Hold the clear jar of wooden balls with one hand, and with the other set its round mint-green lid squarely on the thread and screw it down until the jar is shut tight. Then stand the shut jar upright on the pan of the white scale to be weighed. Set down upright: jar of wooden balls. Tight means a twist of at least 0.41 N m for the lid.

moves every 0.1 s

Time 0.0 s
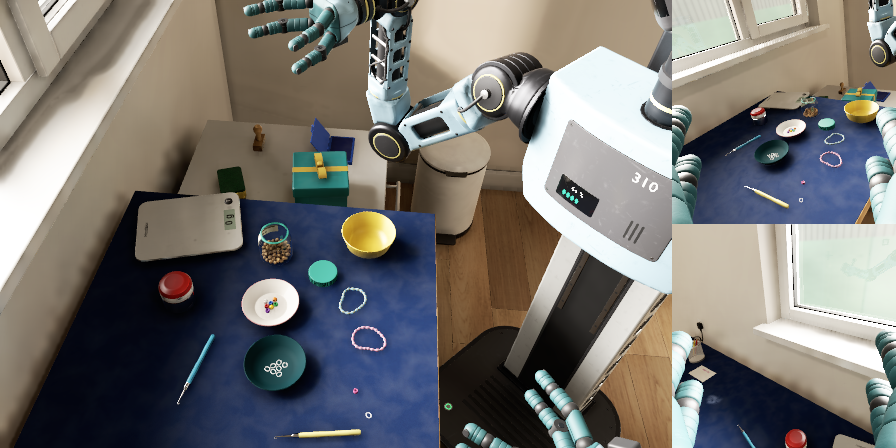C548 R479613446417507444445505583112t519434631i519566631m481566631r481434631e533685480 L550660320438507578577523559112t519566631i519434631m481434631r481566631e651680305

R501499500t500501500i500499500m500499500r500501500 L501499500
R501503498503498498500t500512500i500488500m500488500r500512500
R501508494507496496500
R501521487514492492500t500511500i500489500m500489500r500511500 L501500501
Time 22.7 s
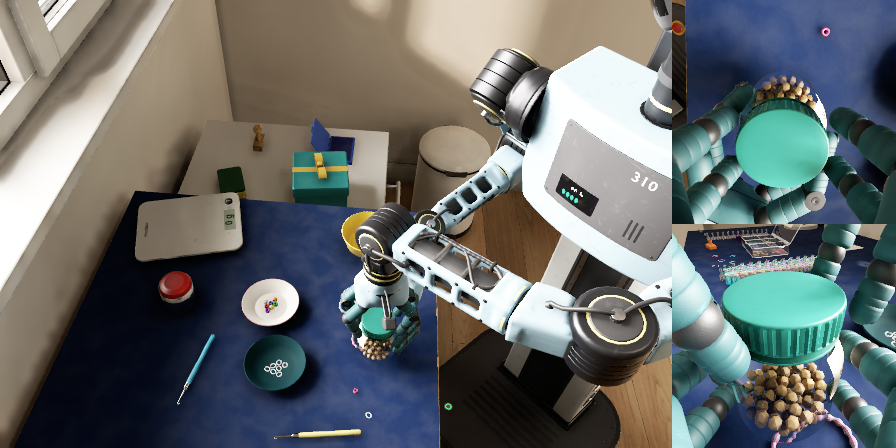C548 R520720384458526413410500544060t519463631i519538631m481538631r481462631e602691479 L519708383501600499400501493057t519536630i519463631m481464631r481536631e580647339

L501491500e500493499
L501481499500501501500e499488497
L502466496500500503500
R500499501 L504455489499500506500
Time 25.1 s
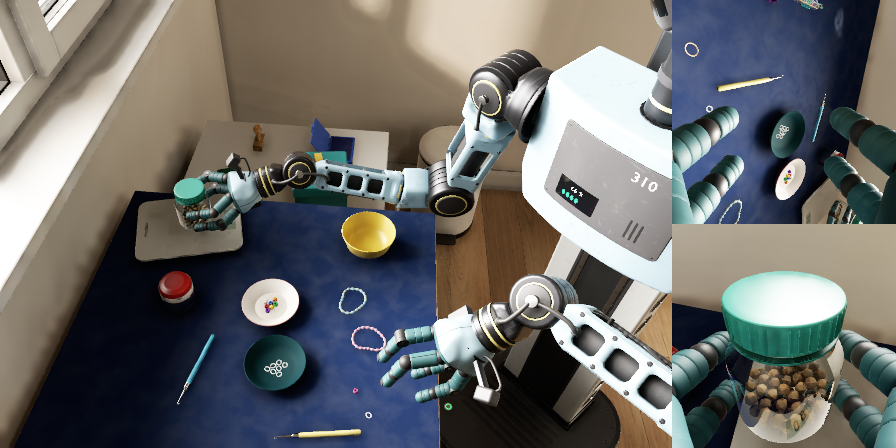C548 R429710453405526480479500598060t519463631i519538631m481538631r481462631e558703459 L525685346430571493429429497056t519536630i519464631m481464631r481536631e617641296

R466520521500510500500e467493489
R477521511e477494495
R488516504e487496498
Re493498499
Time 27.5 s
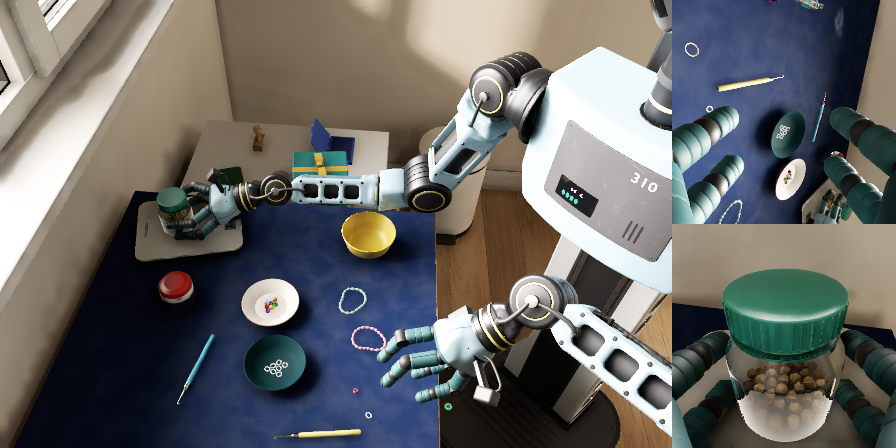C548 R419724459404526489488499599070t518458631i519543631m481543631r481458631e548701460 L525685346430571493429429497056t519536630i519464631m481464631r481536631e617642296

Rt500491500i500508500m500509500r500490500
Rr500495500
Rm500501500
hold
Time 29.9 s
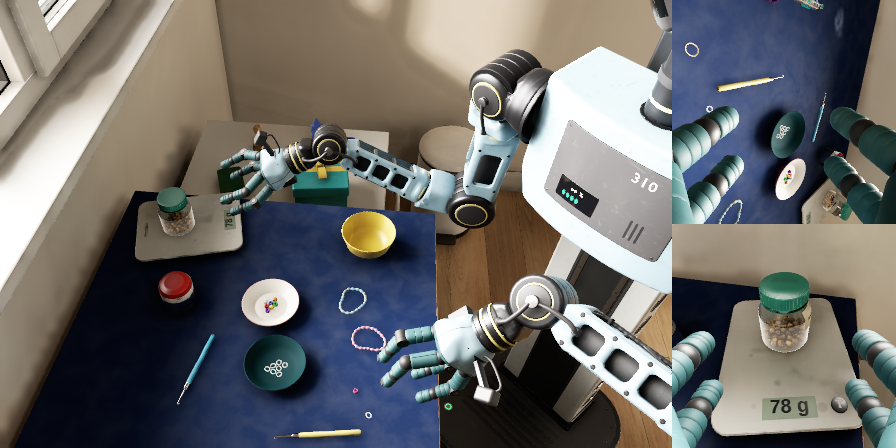C548 R449706462410542489488500599086t518449631i519551631m481551631r481449631e570706454 L525685346430571493429429497056t519536630i519464631m481464631r481536631e617642296

hold
hold
hold
hold
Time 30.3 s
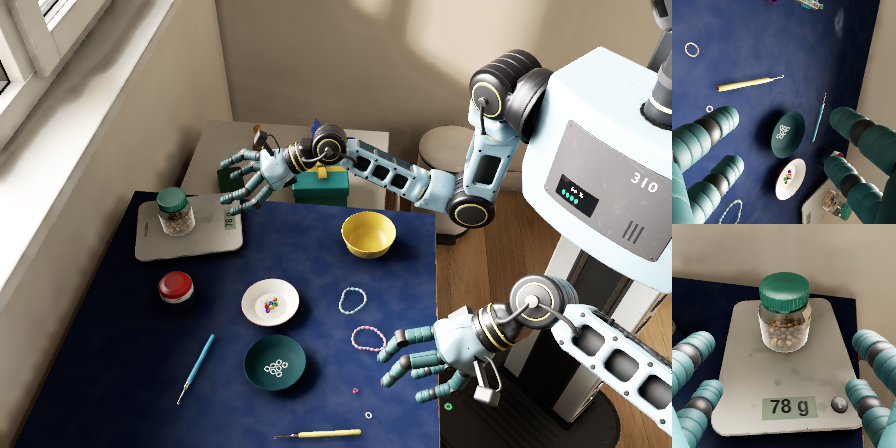C548 R449706462410542489488500599086t518449631i519551631m481551631r481449631e570706454 L525685346430571493429429497056t519536630i519464631m481464631r481536631e617642296

done
